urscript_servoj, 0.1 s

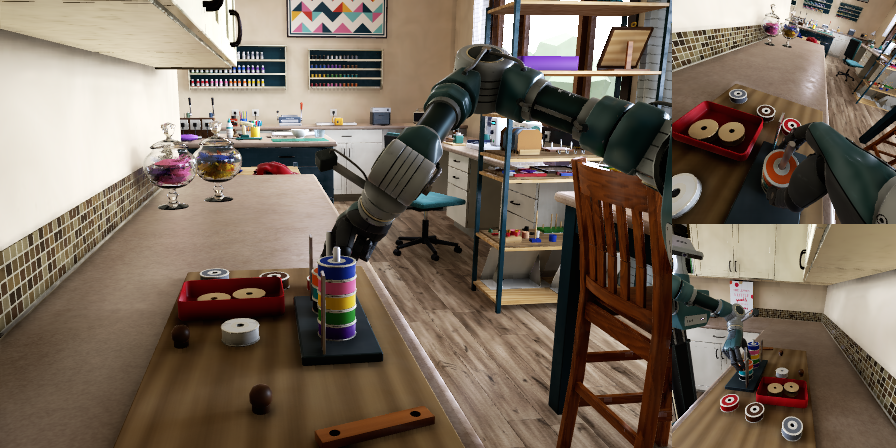R joints 115 29 -122 111 -112 89 -17, 570 -115 89, 39 12 -91, 28 -96 -1, 52, tips 15 12 124, 24 79 125, 7 79 126, -10 43 56, -22 42 51. Torso joints 685. Base. Camera 373 746 366, 21 -95 -22, -98 -21 0
servoj([2.0003, 0.4984, -2.1295, 1.9305, -1.9594, 1.5492, -0.2944])
rq_move(117)
set_thumb([0.015, 0.012, 0.124])
set_index([0.024, 0.079, 0.125])
set_middle([0.007, 0.079, 0.126])
set_ring([-0.010, 0.043, 0.056])
set_little([-0.022, 0.042, 0.051])
set_torso([0.685])
set_base([0.000, 0.000, 0.0000])

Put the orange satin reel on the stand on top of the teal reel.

servoj([2.0313, 0.5089, -2.1107, 1.9342, -1.9316, 1.5645, -0.3202])
rq_move(106)
set_thumb([0.016, 0.010, 0.124])
set_index([0.024, 0.082, 0.125])
set_middle([0.007, 0.082, 0.126])
set_base([0.000, 0.000, 0.0001])
